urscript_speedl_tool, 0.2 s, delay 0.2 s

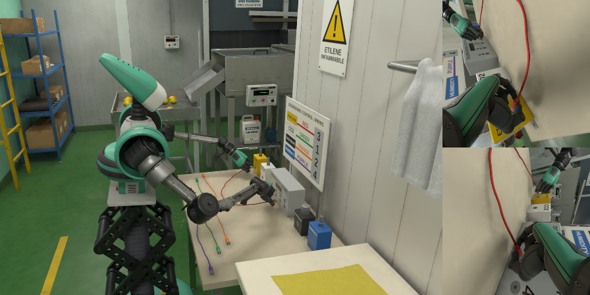R 240 849 1492, 61 78 15, -24 0 97, 2, tips 19 34 106, 18 58 108, 6 45 62, -11 43 56, -23 42 51. L 157 843 1878, 69 63 34, -29 -20 94, 3, tips 20 -33 107, 19 -58 108, 6 -45 63, -10 -44 56, -22 -42 51. Base. Camera 879, 0 35 94, 100 1 0

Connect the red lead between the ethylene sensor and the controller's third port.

speedl(in_tool([-0.001, 0.000, 0.001, 0.00, 0.00, 0.00]), a=5) # right
rq_move(254) # right
set_thumb([0.000, 0.000, 0.000]) # right
set_index([0.000, 0.000, 0.000]) # right
set_middle([0.000, 0.000, 0.000]) # right
set_ring([0.000, 0.000, 0.000]) # right
set_little([0.000, 0.000, 0.000]) # right
speedl(in_tool([0.000, 0.000, 0.000, 0.00, 0.00, 0.00]), a=5) # left
rq_move(255) # left
set_thumb([0.000, 0.000, 0.000]) # left
set_index([0.000, 0.000, 0.000]) # left
set_middle([0.000, 0.000, 0.000]) # left
set_ring([0.000, 0.000, 0.000]) # left
set_little([0.000, 0.000, 0.000]) # left
set_base([0.000, 0.000, 0.00])
